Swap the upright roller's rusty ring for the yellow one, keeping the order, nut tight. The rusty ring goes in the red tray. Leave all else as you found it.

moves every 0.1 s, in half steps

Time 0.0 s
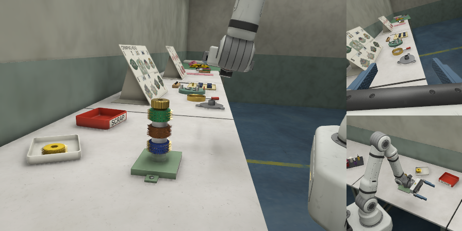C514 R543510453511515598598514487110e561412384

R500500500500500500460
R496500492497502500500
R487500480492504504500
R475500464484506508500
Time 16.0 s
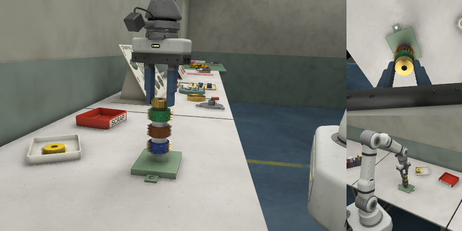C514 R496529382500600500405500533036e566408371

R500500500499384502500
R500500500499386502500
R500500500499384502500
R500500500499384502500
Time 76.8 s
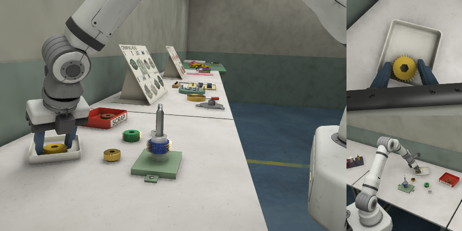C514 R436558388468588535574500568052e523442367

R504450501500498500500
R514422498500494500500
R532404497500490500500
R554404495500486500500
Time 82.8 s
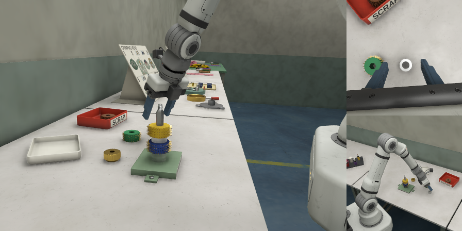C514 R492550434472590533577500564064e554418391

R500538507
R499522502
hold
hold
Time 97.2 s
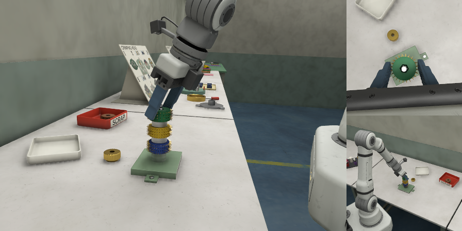C514 R495534383462590521549500587052e572406367

hold
hold
hold
R500496500
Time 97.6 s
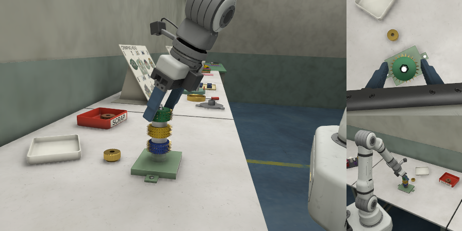C514 R495535383462590521549500587064e572406367

R500484500
R500466500
R493448502500500497500
R482444504498500493500
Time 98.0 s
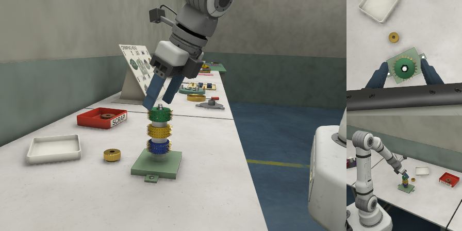C514 R494527383463590521549500587064e577404367

R451472509491498486500
R423510513487496478500
R409550515484494471500
R415574514485494466500
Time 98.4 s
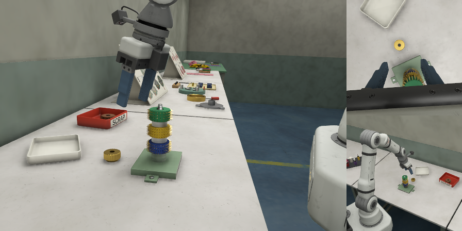C514 R479531386478597512546500589064e564409370

R433590510482494467500
R447598508484494468500
R468590503488494476500
R486574502492496484500
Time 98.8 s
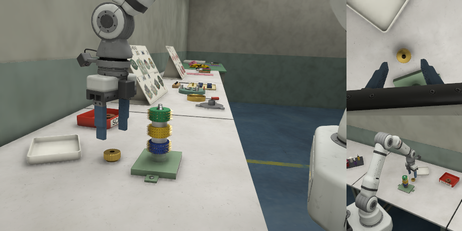C514 R470550387498600502543500590064e540425376

R497546500496498492500
R500526500
R500510500
hold
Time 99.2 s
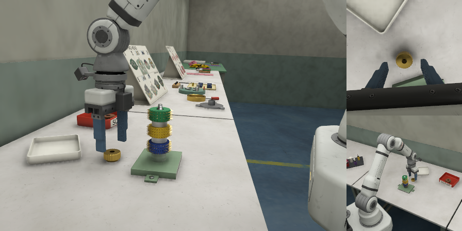C514 R470555387500600500542499591064e535430377

hold
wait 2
R498508499500500500496
R498520499
R500530500
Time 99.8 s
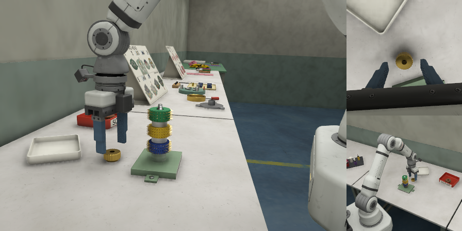C514 R470557387500600500542499591060e534431377

R500530500500500500496
R503522500
R500514500499500502496
R500506500
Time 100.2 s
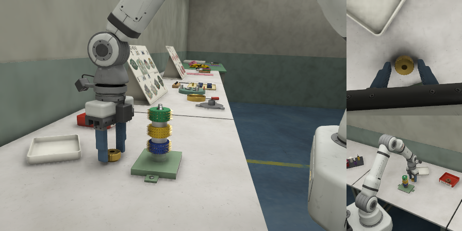C514 R470562387500600500542500591052e531433377

R500502500500500500495
hold
hold
hold
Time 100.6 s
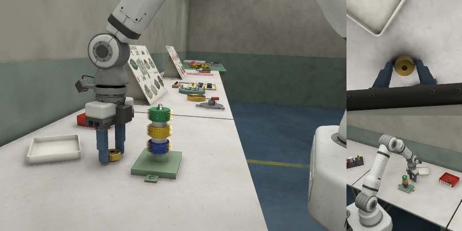C514 R470562387500600500542500591047e531433377

R500500500500500500460
R500500500500500500460
R500500500500500500462
hold
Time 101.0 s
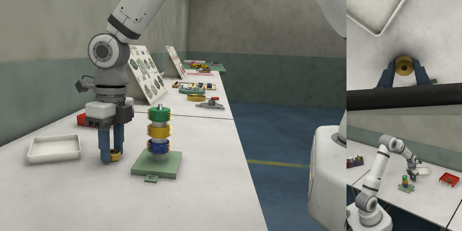C514 R470562387500600500542500591036e531433377

R500490500
R500476500
R503448500
R508418499500498500500
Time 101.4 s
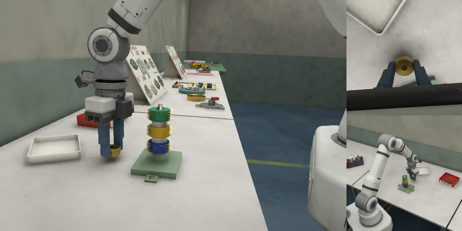C514 R470557387500600500542500591036e533431377

R521394495
R532388494500496500500
R546390492500496500500
R558398488498496499500
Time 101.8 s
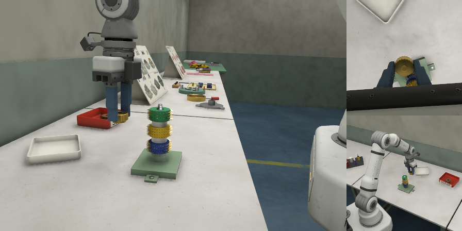C514 R475536386500600500540500592036e548418375

R572410486498496499500
R586424484500496500500
R584456485501496498500
R565496486
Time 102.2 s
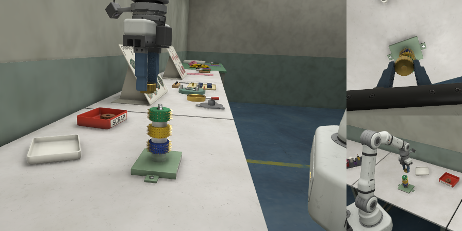C514 R491521383499600500538500593036e567408371

R538524493
R514526498
R504514501
hold
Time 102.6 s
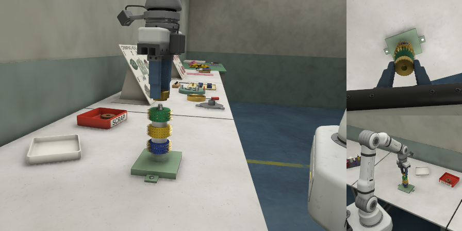C514 R496525382500600500537500593036e568408371

R500500500
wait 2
R500506500
R500512500
R500516500
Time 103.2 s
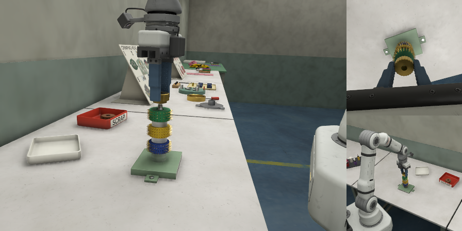C514 R496526382500600500537500593036e567408371

R500512500500506500500
R502506501500540500500
R500502500500578500500
R500502500500604500500
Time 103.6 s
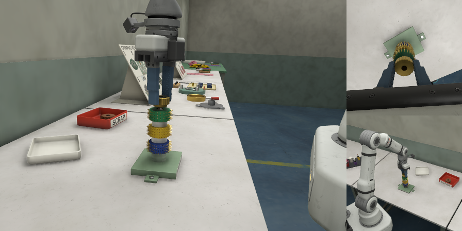C514 R496528382500600500560500580036e566408371

R500502500500614500500
R500502500500616500500
R500500500500616500500
R500500500500616500500
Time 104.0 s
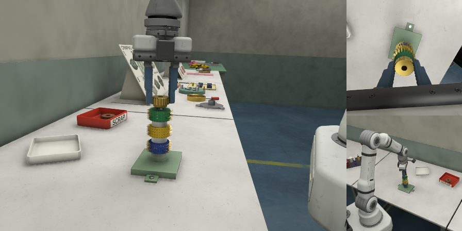C514 R496528382500600500599500513036e566408371

R500500500501616498500
R500500500501614498500
R500500500501614498500
R500500500501616498500
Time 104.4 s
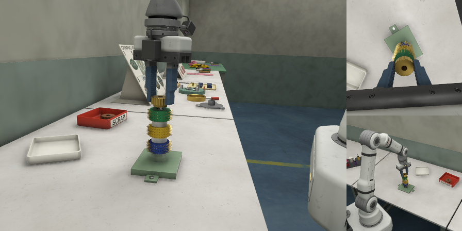C514 R496528382500600500578500438036e567408371

R500500500501616498500
R500500500501616498500
R500500500501616498500
R500500500500616500500
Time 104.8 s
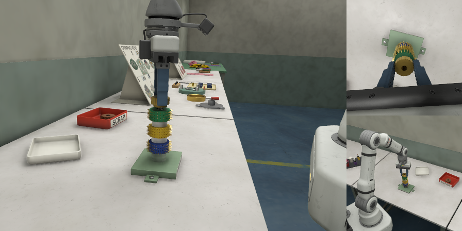C514 R496528382500600500509500400036e567408371

R500500500500614500500
R500500500501614498500
R500500500501616498500
R500500500501616498500
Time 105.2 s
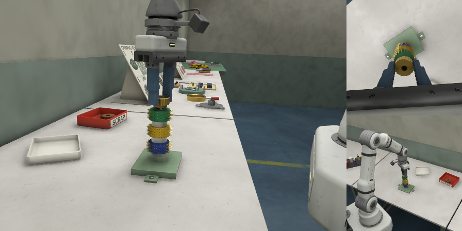C514 R496528382500600500434500425036e567408371

R500500500501616498500
R500500500501616498500
R500500500501616498500
R500500500498616499500
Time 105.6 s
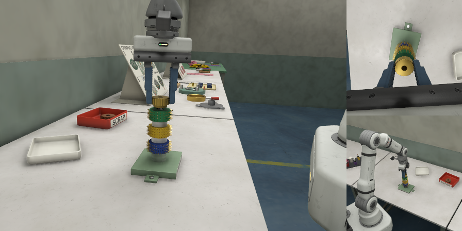C514 R496528382500600500400500495036e566408371

R498500499498616499500
R498500499500614497500
R500500500500614497500
R500500500498616499500
